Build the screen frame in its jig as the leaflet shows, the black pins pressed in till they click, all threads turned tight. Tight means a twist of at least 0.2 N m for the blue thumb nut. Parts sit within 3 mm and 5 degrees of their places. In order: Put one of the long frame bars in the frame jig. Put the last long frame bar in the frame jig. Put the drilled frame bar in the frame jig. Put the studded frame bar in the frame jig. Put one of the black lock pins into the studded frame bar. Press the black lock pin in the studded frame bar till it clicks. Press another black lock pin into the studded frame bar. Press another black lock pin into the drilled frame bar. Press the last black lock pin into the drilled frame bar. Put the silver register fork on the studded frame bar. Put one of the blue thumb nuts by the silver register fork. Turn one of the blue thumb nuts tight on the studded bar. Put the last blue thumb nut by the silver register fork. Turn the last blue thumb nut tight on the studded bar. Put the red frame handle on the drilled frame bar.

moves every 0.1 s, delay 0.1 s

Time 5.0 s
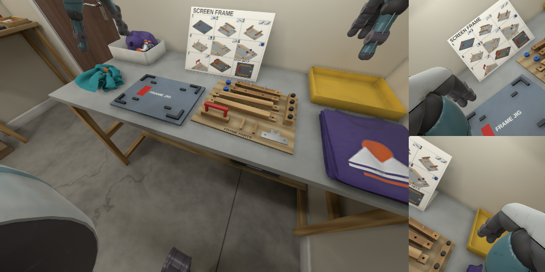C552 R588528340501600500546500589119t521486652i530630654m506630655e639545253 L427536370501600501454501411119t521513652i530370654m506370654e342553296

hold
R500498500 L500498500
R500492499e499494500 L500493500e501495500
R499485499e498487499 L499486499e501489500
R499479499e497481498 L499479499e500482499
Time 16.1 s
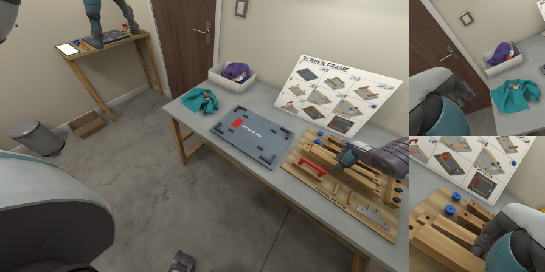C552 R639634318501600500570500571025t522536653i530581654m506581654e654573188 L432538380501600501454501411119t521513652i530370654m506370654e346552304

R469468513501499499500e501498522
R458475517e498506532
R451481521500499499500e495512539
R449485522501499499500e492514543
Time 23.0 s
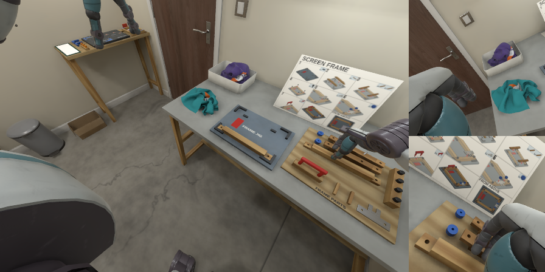C552 R645632330500600499566501575037t521529653i530587654m506586654e654574199 L432538380501600501454501411119t521513652i530370654m506370654e346552304

R517510496
R506504498
hold
R499500500
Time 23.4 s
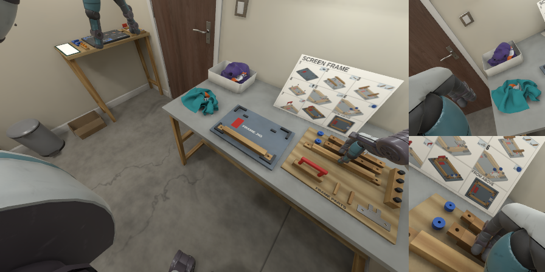C552 R651635328500600500565500576037t521529653i530587654m506586654e654573195 L432537380501600501454501411119t521513652i530370654m506370654e346552304

hold
hold
R499506500
R499511500
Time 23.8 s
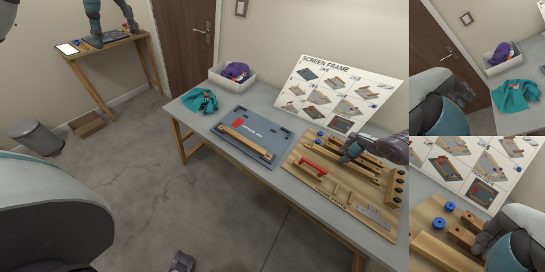C552 R651635328500600500566500576037t521529653i530587654m506586654e654573195 L432537380501600501454501411119t521513652i530370654m506370654e346552304

R499513500500501500500
R500510500t500502500m500499500
R500507500t500506500i500497500m500496500
Rm500497501
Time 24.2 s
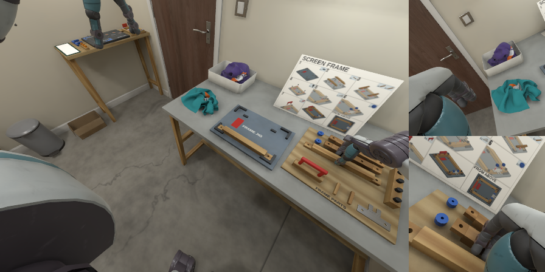C552 R651639328501600500566500575035t521530653i530587654m506585654e654575195 L432537380501600501454501411119t521513652i530370654m506370654e346552304

Rt500505500i500497501m500502501
Rt500499500i500497501
Ri500496500
Rt500499500i500493500
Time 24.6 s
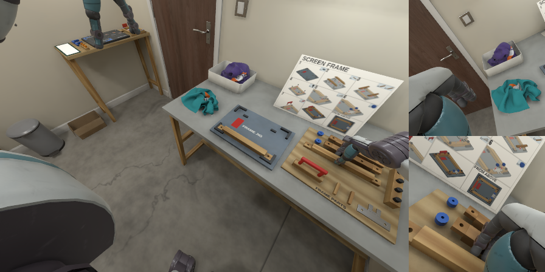C552 R651640328501600500566499575029t522534654i530583655m506583654e654575195 L432537380501600501454501411119t521513652i530370654m506370654e346552304

Rt500505499i500496499m500500501
Rt501515496i499492497m500497499
Rt502524493i499488495m500494498
Rt503524493i499485495m500494498
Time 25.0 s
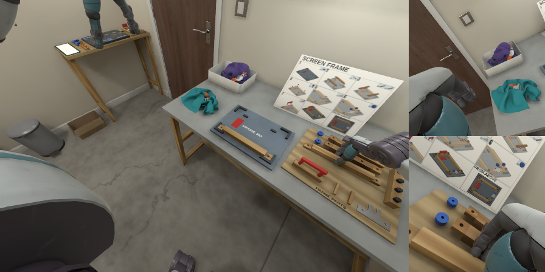C552 R651640328501600500566499575026t521535653i530580654m506582654e654575195 L432537380501600501454501411119t521513652i530370654m506370654e346552304

R500499500
R500494499
R500486500
R500481500500500500500
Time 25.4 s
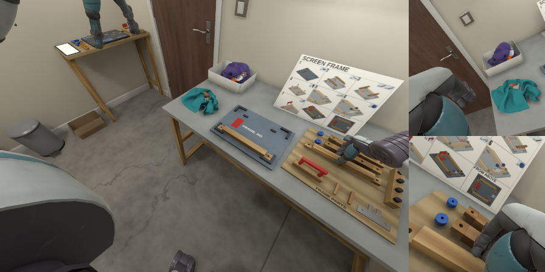C552 R651638328501600500566500575025t521536653i530581654m506582654e654575195 L432537380501600501454501411119t521513652i530370654m506370654e345552304

R500486500
hold
hold
hold
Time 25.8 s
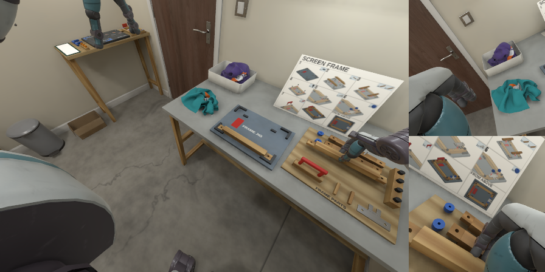C552 R651634328501600500566500575025t521536653i530581654m506582654e654573195 L432537380501600501454501411119t521513652i530370654m506370654e346552304

R490491509
R478484519e498501523
R467483529499500501500e496504536
R461487534e492509544
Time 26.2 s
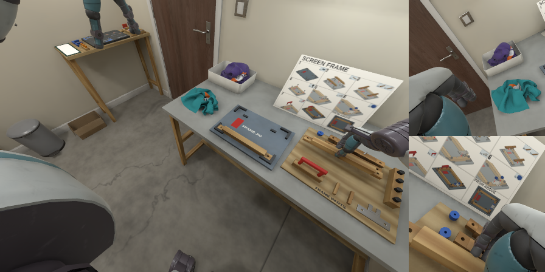C552 R645630333500600500566500575025t521536653i529581654m506582654e654574199 L432537380501600501454501411119t521513652i530370654m506370654e345552304

R457491537498500501500e489512548
R457492538499500501500e487510549
R458495538499500501500e484510549
R458496537e482509548
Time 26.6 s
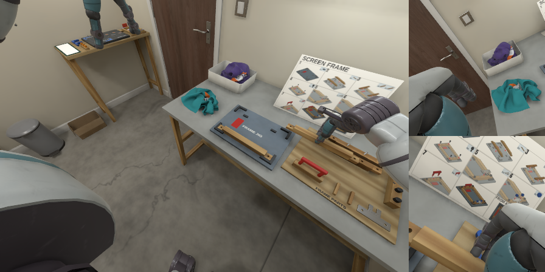C552 R627626348498600498566503575025t521536653i529581654m506582654e649578218 L432538380501600500454501411119t521513652i530370654m506370654e346552304

R457497537499500501500e480507548
R456499537e478507547
R457498538e476505547
R457500537499500501500e473505546
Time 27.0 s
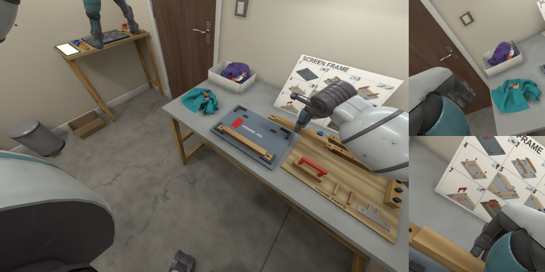C552 R609625364497600497566505575025t521536653i529581654m506582654e641581239 L432538380501600501454501411119t521513652i530370654m506370654e346552304

R458501537e471504545
R458502537500500501500e469503543
R457505537500500501500e467503541
R459507536500500501500e466502539
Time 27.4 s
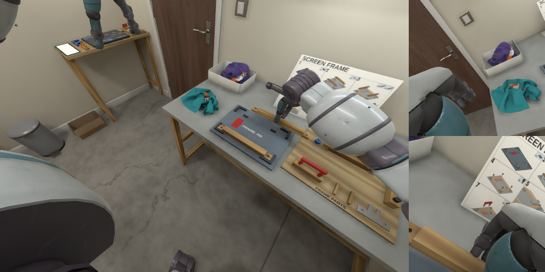C552 R591626380495600495566507574025t521536653i529581654m506582654e629583258 L432538380501600501454501411119t521513652i530370654m506370654e346552304

R466512530e470503531
R474514523500500500500e476505522
R486510512e487504511
R496504503
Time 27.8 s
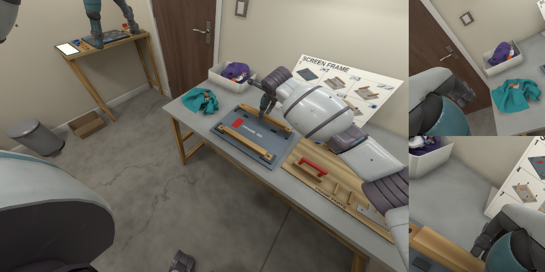C552 R578631392494600494566508574025t521536653i530581654m506582654e616584272 L432538380501600500454501411119t521513652i530370654m506370654e346552304

hold
hold
R500505499501500501500
R500509499
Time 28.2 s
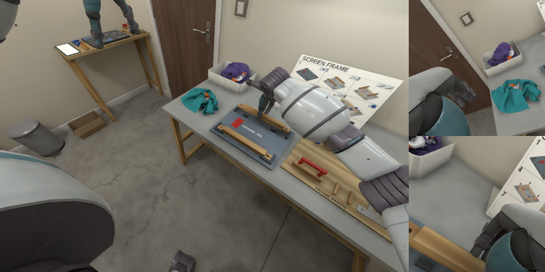C552 R577632392494600495566508574025t521536653i529581654m506582654e615585273 L432537380501600501454501411119t521513652i530370654m506370654e346552304

R501510499
R501506499
R502504498
R502503498
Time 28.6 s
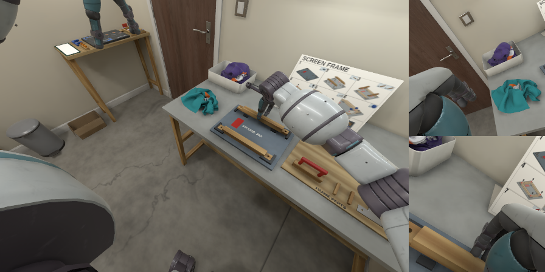C552 R578635392494600495566508574025t521536653i530581654m506582654e615587271 L432538380501600501454501411119t521513652i530370654m506370654e346552304

R501503499499500499500
R500503500498500498500
R501502502t502521494m500493498
R502501503501500499500
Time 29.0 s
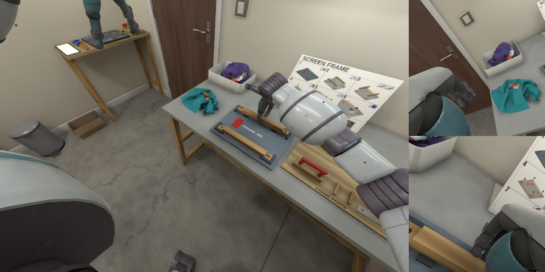C552 R578636391495600494566508574025t521536653i530581654m506582654e614587271 L432538380501600501454501411119t521513652i530370654m506370654e346552304

R501502501503500498500
R499503498504500496500
R498505498504500496500
R498505498503500497500
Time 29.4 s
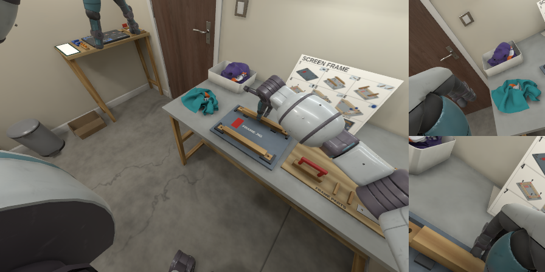C552 R578637392499600498566502575025t521536653i529580654m506581654e614588271 L432538380501600501454501411119t521513652i530370654m506370654e346552304

hold
R500500500
hold
R500500500
Rt502516496i500489497m500495498
Rt500506499i500496499m500498499
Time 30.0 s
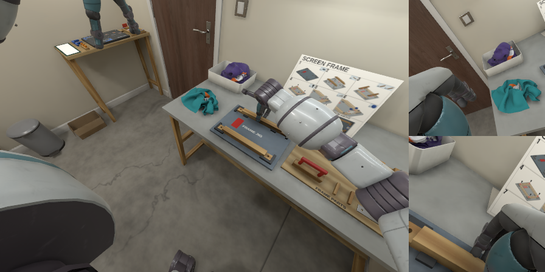C552 R578639392501600500567500575025t521536653i529580654m506581654e614589270 L432538380501600501454501411119t521513652i530370654m506370654e346552304

Rt500499500i500501500m500501500
hold
Ri500501500m500501500
Rt500500499i500501500m500501500
Rt500498500i500503500m500503500
Rt500496500i500505500m500504500
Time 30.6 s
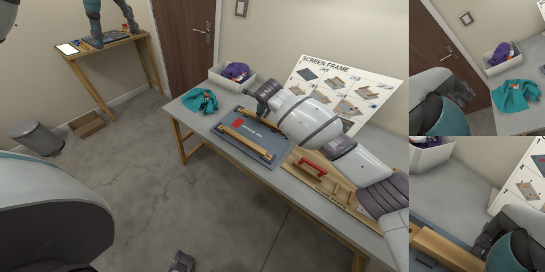C552 R578639392501600500567500575029t521534653i530583655m506583654e614589270 L432538380501600501454501411119t521513652i530370654m506370654e346552304

R500498500t500496500i500503500
R500490500m500501500
R502482499e506490501
R513479491e514488493
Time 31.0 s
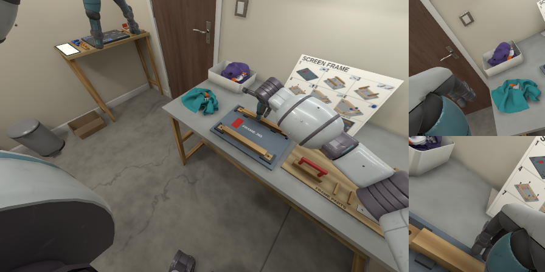C552 R578636392501600500567500575037t521530653i530586655m505587654e615588270 L432538380501600501454501411119t521513652i530370654m506370654e346552304

R526481483e522491482
R537485476501501500500e528494473
R542491472e531496467
R545494470e530496464
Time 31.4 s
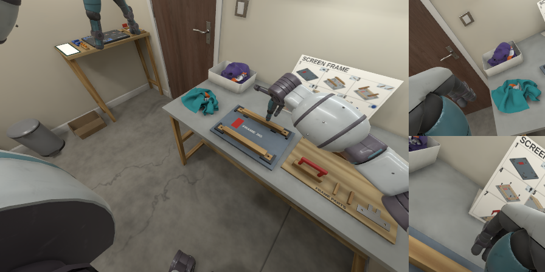C552 R590629384501600501567499574037t521529653i530586655m505586654e623585264 L432538380501600500454501411119t521513652i530370654m506370654e346553304

R545495471e528495463
R544498470m500500501e526494463
R544500470499501501500e525494463
R545499470e523494462
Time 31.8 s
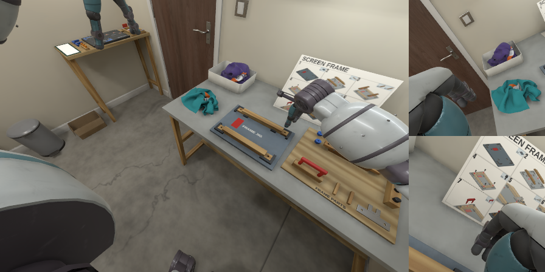C552 R608627371501600501567499574037t521529653i530586655m505587654e636583248 L432538380501600501454501411119t521513652i530370654m506370654e346553304

R545500470500501500500e521493462
R544500471e519492461
R544502470e517493462
R544502470e515492462
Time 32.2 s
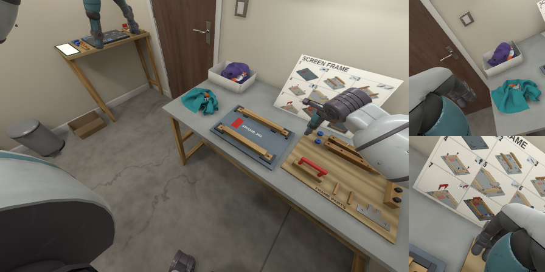C552 R627627359501600501568499573037t521529653i530586655m505586655e645580232 L432538380501600501454501411119t521513652i530370654m506370654e346553304

R545504470500501500500e514491462
R545504471e512490463
R544507470e510492464
R544507471e509492465
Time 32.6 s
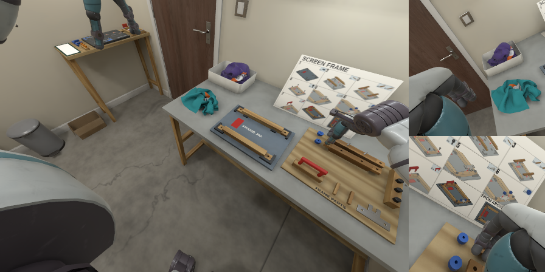C552 R646629346501600501569499573037t521529653i530586655m505586655e651576215 L432538380501600501454501411119t521513652i530370654m506370654e346553304

R542510472500501500500e507492468
R535514477
R526514483
R514511490
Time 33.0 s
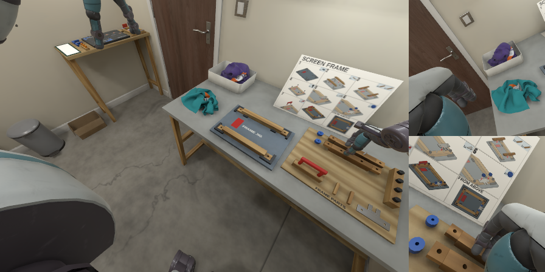C552 R662633336501600501569499572037t521529653i530586655m505586655e654573202 L432538380501600501454501411119t521513652i530370654m506370654e346553304

hold
hold
hold
hold
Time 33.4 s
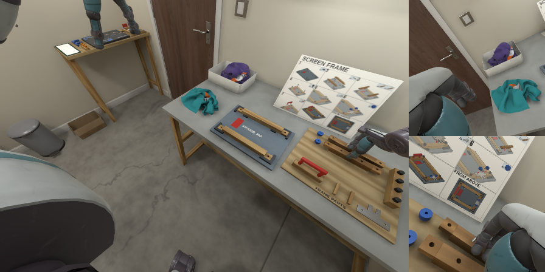C552 R665635334501600501569499572037t521529653i530586655m505586655e654573199 L432538380501600501454501411119t521513652i530370654m506370654e346553304

hold
R500506501
R500512501499500501500
R500514501
R501510500t501501501i500498500m500498500
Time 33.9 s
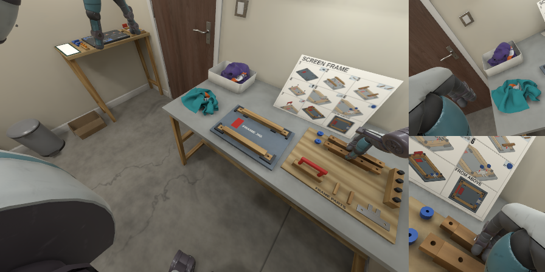C552 R664638334500600500569500572037t521529653i530586655m505586655e654574200 L432538380501600501454501411119t521513652i530370654m506370654e346553304

R500507500t501504500i500495500m500495500
Rm500496500
R500505500t500505500i500495500m500502500
Rt500499500i500495500
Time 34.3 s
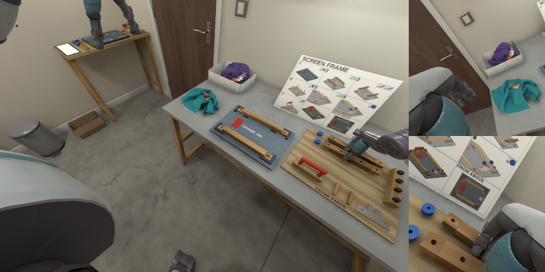C552 R665640334501600500569499572029t522532653i530582655m506581654e654575200 L432538380501600501454501411119t521513652i530370654m506370654e346553304

Ri500495500
Rt500504499i500498499m500499501
Rt501515497i500494498m500496500
Rt502524494i500490496m500494499
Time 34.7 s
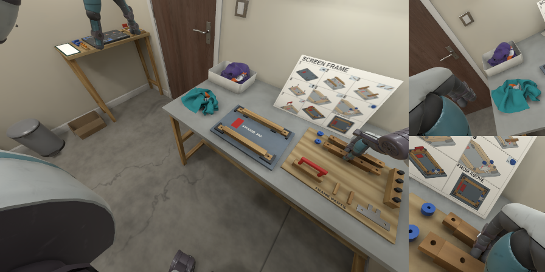C552 R665640334501600500569499572029t521531653i530579655m506582653e654575200 L432538380501600501454501411119t521513652i530370654m506370654e346553304

Rt502523494i500486496m500494498
Rt502522494i500485496m500492498
R500499500
R500495500i499485495
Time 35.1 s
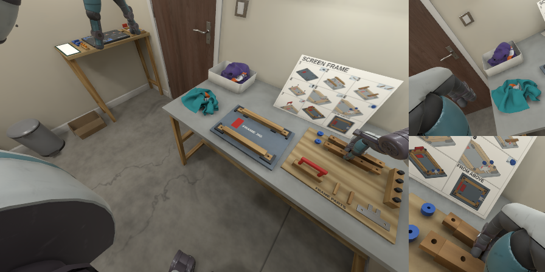C552 R665640334501600500569499572025t521535653i530580655m505580654e653575200 L432538380501600501454501411119t521513652i530370654m506370654e346553304

R500487500
R500482500
R500486499
hold
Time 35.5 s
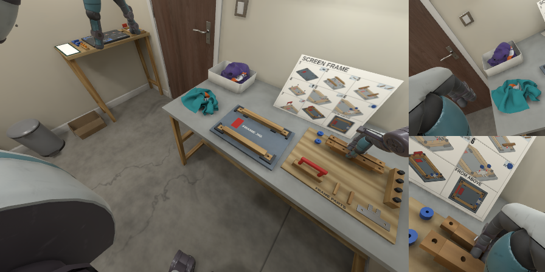C552 R665636334500600500569500572024t521535653i529579654m505580654e654574200 L432538380501600501454501411119t521513652i530370654m506370654e346552304

R500499500
hold
R498498502
R487492506500496500500e501496504
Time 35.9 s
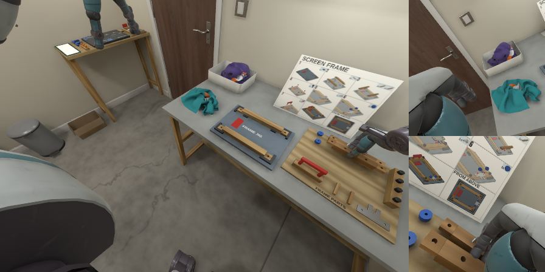C552 R665634334500600500569500572024t521535653i529579654m505580654e654573200 L432538380501600501454501411119t521513652i530370654m506370654e346553304

R474485512500490500500e501495507
R461484517501486500500e500497511
R453488521501483501500e499501515
R450491522501482501500e497503518
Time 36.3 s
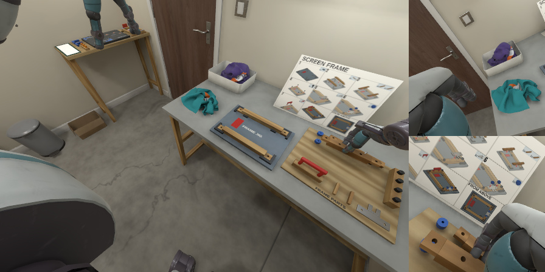C552 R655629338500600500560500580024t521535653i529579654m505580654e654572203 L432538380501600501454501411119t521513652i530370654m506370654e346552304

R451492522501482501500e496504519
R451492523501482502500e496504521
R450495522501482502500e495505523
R450495523501482501500e494505524
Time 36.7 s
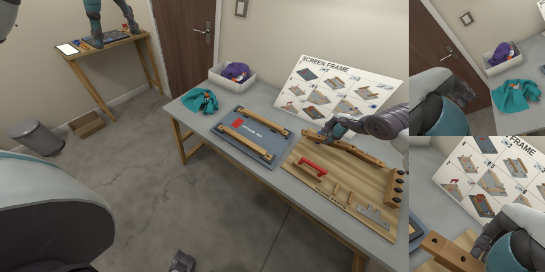C552 R634626348499600501537499593024t521535653i529579654m505580654e653573211 L432538380501600500454501411119t521513652i530370654m506370654e346552304

R451495523502482501500e493504525
R451496522502482501500e492505526
R451496522502482501500e490505528
R450498522501482501500e489505530
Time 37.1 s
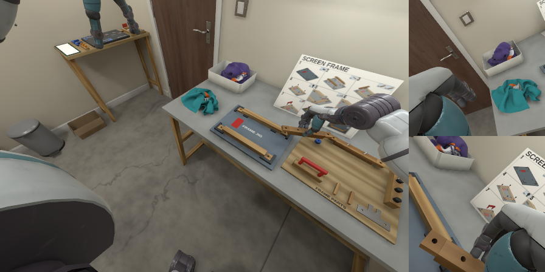C552 R613624357497600503511497599024t521535653i529579654m505580654e650575222 L432538380501600501454501411119t521513652i530370654m506370654e346552304

R450498523502482501500e488505531
R450498522502482501500e486505531
R451498522502482501500e485504532
R451499522502482501500e483504533
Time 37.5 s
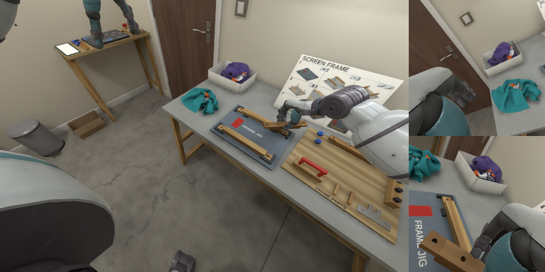C552 R591623367496600504484495599024t521535653i529579654m505580654e644577235 L432538380501600500454501411119t521513652i530370654m506370654e346552304

R451501522502482501500e481505534
R451499523502482501500e479504534
R450502523502483501500e477504535
R450503522503483501500e475505535
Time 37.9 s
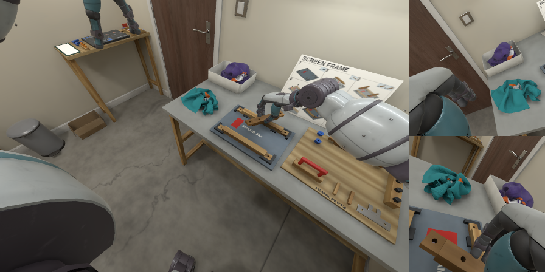C552 R570623377493600505459493591024t521535653i529579654m505580654e636579250 L432538380501600501454501411119t521513652i530370654m506370654e346552304

R451504522503482500500e472505534
R451506522503482500500m501492497e469506535
R452509522503483501500e467506534
R460516518502486501500
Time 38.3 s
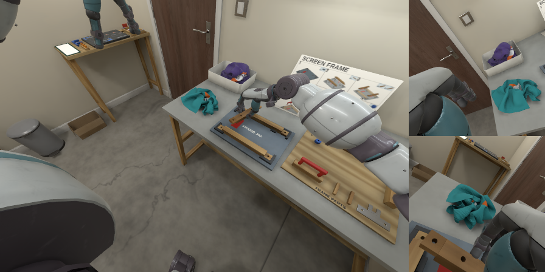C552 R549625386492599506437490577024t521535653i529579654m505580654e624581265 L432537380501600501454501411119t521513652i530370654m506370654e346552304

R471517514502490500500
R485513506501494500500
hold
R501499500
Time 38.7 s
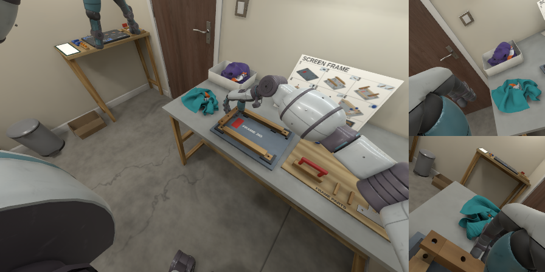C552 R536632392490599507425488565024t521535653i529579654m506580654e613584274 L432538380501600500454501411119t521513652i530370654m506370654e346552304

hold
R500501500
R501505499501501500500
R502509498502502501500
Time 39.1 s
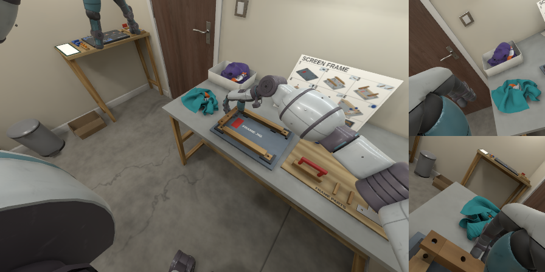C552 R536631392490599507425488565024t521535653i529579654m506580654e613585274 L432538380501600501454501411119t521513652i530370654m506370654e346552304

R501510498501501501500
R500506500
R501503502
R501502502501500499500
